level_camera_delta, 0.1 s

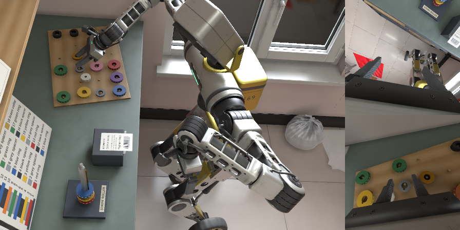R -275 1255 1250, -70 71 -8, -12 0 99, 49. L 128 1038 603, 0 100 0, -28 0 96, 110. Base. Camera 1323, 7 78 62, 100 -9 0

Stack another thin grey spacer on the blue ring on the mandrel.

R500504500 B500500500
